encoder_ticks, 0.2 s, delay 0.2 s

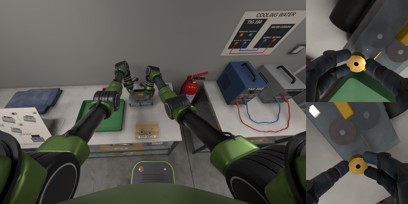R joints -20 50 36 25 -109 49, 648 24 963, 8 -4 -100, 90 -43 9, 17, tips 0 -18 144, 12 16 145, -12 16 145. L joints 0 52 32 20 -112 36, 695 191 964, 7 5 -100, -84 -54 -9, 18, tips 0 19 145, 12 -17 146, -12 -16 146. Torso joints 731. Base. Head 0 57. Camera 106 1 1724, 54 0 -84, 0 -100 0
1819,2614,2452,2338,808,2602,17,0,-18,144,12,16,145,-12,16,145,2043,2636,2411,2271,769,2459,18,0,19,145,12,-17,146,-12,-16,146,731,0,0,2048,2048,2697

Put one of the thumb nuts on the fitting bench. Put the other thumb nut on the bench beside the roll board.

1810,2651,2383,2273,781,2458,2,0,-3,138,12,7,141,-12,6,141,2044,2636,2413,2271,767,2459,3,0,9,142,12,-9,144,-12,-11,144,731,0,0,2048,2047,2696
